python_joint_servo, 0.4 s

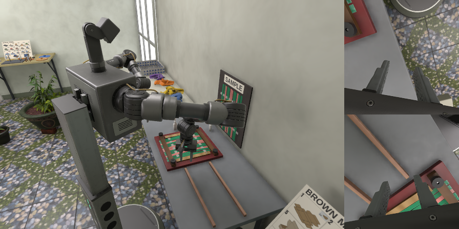R joints 83 48 -118 138 -70 -28 138, 308 -304 134, 0 0 -100, -61 79 0, 44. L joints 92 24 -127 124 -58 -17 -142, 381 194 134, 0 0 -100, -55 84 0, 44. Torso joints 932. Base. Camera -292 -871 908, 57 64 -51, 74 -68 -3
right.servo_j([1.440, 0.844, -2.062, 2.406, -1.215, -0.491, 2.406])
right.gripper.move(0.044)
left.servo_j([1.609, 0.412, -2.208, 2.166, -1.016, -0.303, -2.480])
left.gripper.move(0.044)
torso.move(0.932)
base.move(0.000, 0.000, 0.000)

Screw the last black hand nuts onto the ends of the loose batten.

right.servo_j([1.505, 0.980, -2.039, 2.397, -1.227, -0.406, 2.267])
